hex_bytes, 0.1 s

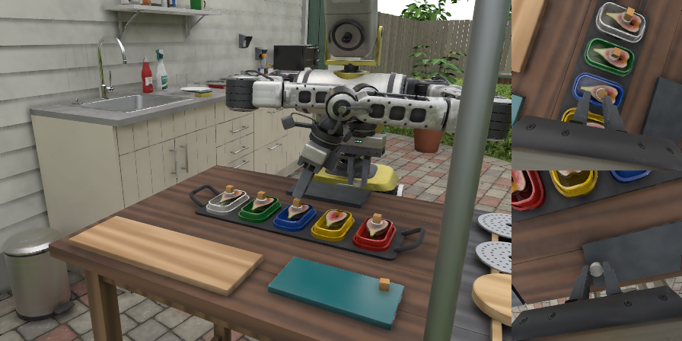R 257 348 980, 0 100 0, -88 0 48, 23. L 99 324 848, -34 93 14, 38 0 93, 23. Base. Camera 407, 0 31 95, 100 0 0

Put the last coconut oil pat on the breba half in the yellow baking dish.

8C080177C800800800D1A7637127AA8997CD64AC2C800800800
